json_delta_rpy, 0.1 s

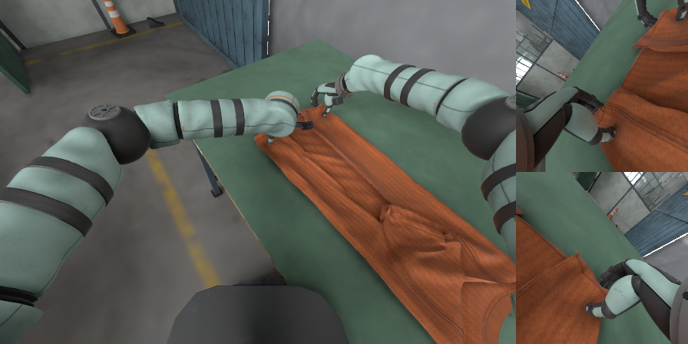R 724 -210 15, 0 0 -100, 86 50 1, 34, tips 13 15 104, 18 61 105, 4 63 105. L 596 -28 14, 0 0 -100, -96 -28 0, 25, tips 13 -22 103, 18 -57 104, 4 -61 105. Base. Head 0 45. Camera 185 -1 469, 53 0 -85, 0 -100 0

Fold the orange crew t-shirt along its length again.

{"right": {"grip": 0.18, "thumb": {"thumb_x": 1.1, "thumb_y": 8.4, "thumb_z": -2.5}, "index": {"index_x": -0.5, "index_y": -5.3, "index_z": -1.5}, "middle": {"middle_x": 0.0, "middle_y": -3.5, "middle_z": -1.0}}, "left": {"position": {"x": 0.0, "y": -0.3, "z": -0.5}, "grip": 0.03, "middle": {"middle_x": 0.0, "middle_y": 1.0, "middle_z": 0.1}}}
